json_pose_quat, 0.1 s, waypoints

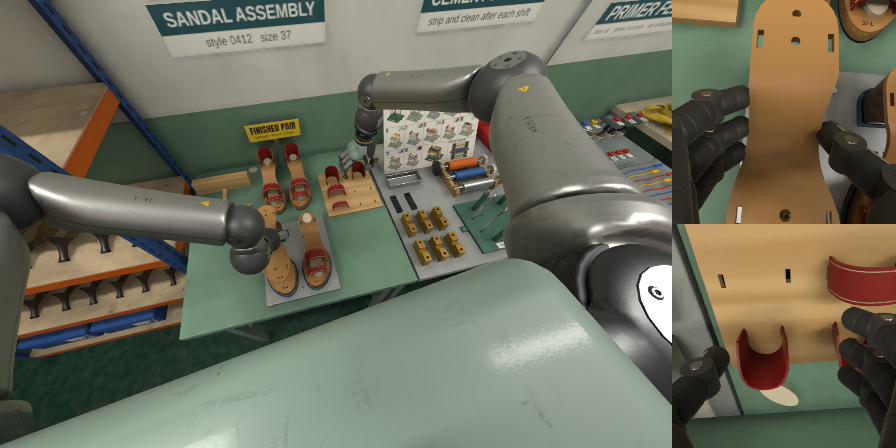R 674 -300 109, 15 0 -99, 9 100 2, 78, tips 0 -49 145, 23 47 147, 0 47 147, -23 47 146. L 496 62 121, 63 -6 -77, -10 -100 0, 45, tips 0 32 144, 23 -30 146, 0 -31 146, -23 -34 146. Base. Head -19 58. Camera 121 -24 711, 50 -17 -85, -33 -94 0
{"right": {"position": [0.674, -0.300, 0.109], "rotation": [0.073, 0.045, 0.996, 0.006], "gripper": 0.078, "thumb": [0.000, -0.049, 0.145], "index": [0.023, 0.047, 0.147], "middle": [0.000, 0.047, 0.147], "ring": [-0.023, 0.047, 0.146]}, "left": {"position": [0.496, 0.062, 0.121], "rotation": [0.016, 0.940, -0.045, 0.338], "gripper": 0.045, "thumb": [0.000, 0.032, 0.144], "index": [0.023, -0.030, 0.146], "middle": [0.000, -0.031, 0.146], "ring": [-0.023, -0.034, 0.146]}, "base": [0.000, 0.000, 0.000], "head": [-0.334, 1.013]}

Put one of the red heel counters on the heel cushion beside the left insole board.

{"right": {"position": [0.709, -0.337, 0.093], "rotation": [0.084, 0.045, 0.995, 0.003], "gripper": 0.077, "thumb": [0.000, -0.048, 0.145], "index": [0.023, 0.047, 0.146], "ring": [-0.023, 0.046, 0.146]}, "left": {"position": [0.477, 0.055, 0.108], "rotation": [0.011, 0.941, -0.046, 0.336], "gripper": 0.031, "thumb": [0.000, 0.016, 0.140], "index": [0.023, -0.023, 0.145], "middle": [0.000, -0.022, 0.145], "ring": [-0.023, -0.022, 0.144]}, "head": [-0.347, 1.012]}
